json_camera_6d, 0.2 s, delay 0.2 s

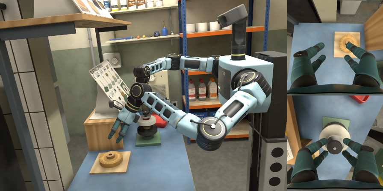R 11 86 1198, 9 95 29, 99 -12 8, 38, tips 19 -27 131, 19 27 131, -19 27 131, -19 -27 131. L -118 165 928, -49 82 28, 5 -30 95, 51, tips 19 34 131, 19 -34 131, -19 -34 131, -19 34 131. Base. Camera 611, -9 -95 -29
{"right": {"position": [0.011, 0.086, 1.198], "rotation": [-0.114, -0.278, 0.954, 0.989, -0.123, 0.082], "gripper": 0.038, "thumb": [0.019, -0.027, 0.131], "index": [0.019, 0.027, 0.131], "middle": [-0.019, 0.027, 0.131], "ring": [-0.019, -0.027, 0.131]}, "left": {"position": [-0.118, 0.165, 0.928], "rotation": [-0.868, -0.485, -0.103, 0.053, -0.297, 0.953], "gripper": 0.051, "thumb": [0.019, 0.034, 0.131], "index": [0.019, -0.034, 0.131], "middle": [-0.019, -0.034, 0.131], "ring": [-0.019, 0.034, 0.131]}, "base": [0.000, 0.000, 0.000]}

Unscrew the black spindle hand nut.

{"right": {"position": [0.011, 0.086, 1.199], "rotation": [0.789, -0.252, 0.560, 0.606, 0.176, -0.776], "gripper": 0.038, "thumb": [0.019, -0.027, 0.131], "index": [0.019, 0.027, 0.131], "middle": [-0.019, 0.027, 0.131], "ring": [-0.019, -0.027, 0.131]}, "left": {"position": [-0.118, 0.165, 0.928], "rotation": [-0.868, -0.485, -0.103, 0.053, -0.297, 0.953], "gripper": 0.051, "thumb": [0.019, 0.034, 0.131], "index": [0.019, -0.034, 0.131], "middle": [-0.019, -0.034, 0.131], "ring": [-0.019, 0.034, 0.131]}, "base": [0.000, 0.000, 0.000]}
